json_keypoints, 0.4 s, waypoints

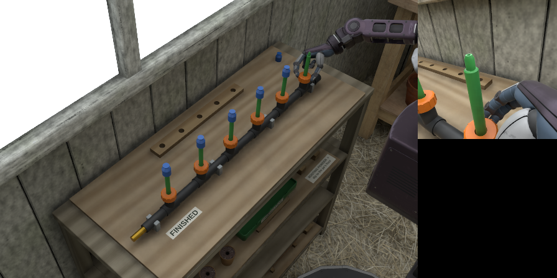R 493 -251 972, -20 68 -71, 96 28 0, 32, tips 12 18 104, 20 62 105, 6 62 105, -8 33 50, -18 33 45. Base. Camera -67 816 1960, 45 -50 -74, -74 -67 1
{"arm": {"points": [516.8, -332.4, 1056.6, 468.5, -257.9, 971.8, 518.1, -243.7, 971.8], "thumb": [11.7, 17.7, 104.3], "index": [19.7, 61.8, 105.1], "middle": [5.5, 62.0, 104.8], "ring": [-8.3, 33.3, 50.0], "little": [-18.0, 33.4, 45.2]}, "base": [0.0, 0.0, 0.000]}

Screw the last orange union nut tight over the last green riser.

{"arm": {"points": [490.0, -336.1, 1056.6, 473.3, -251.3, 971.3, 510.0, -252.0, 971.3], "thumb": [15.5, 45.3, 95.2], "index": [18.0, 46.4, 101.1], "middle": [4.6, 47.3, 100.0], "ring": [-8.3, 34.3, 48.3], "little": [-18.1, 35.0, 42.6]}}
